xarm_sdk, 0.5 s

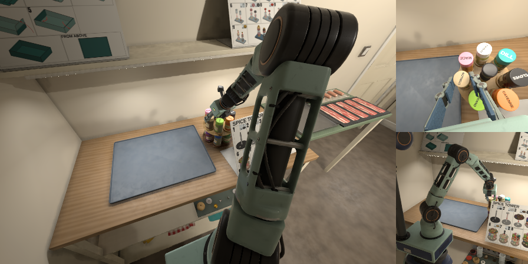R 595 -190 1072, 57 9 -82, 17 -99 1, 42. Base. Head -20 43. Camera -2 106 1577, 69 -25 -68, -35 -94 0
arm.set_servo_cartesian([594.9, -189.7, 1072.5, 179.2, -35.2, 10.3])
arm.set_gripper_position(259)
base.move(0.0, 0.0, 0.0)
head.move(-20.3, 42.7)

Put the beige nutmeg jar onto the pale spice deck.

arm.set_servo_cartesian([594.8, -189.4, 1077.2, 178.7, -34.9, 10.6])
arm.set_gripper_position(334)
base.move(-0.1, 0.1, 0.0)
head.move(-20.2, 42.7)
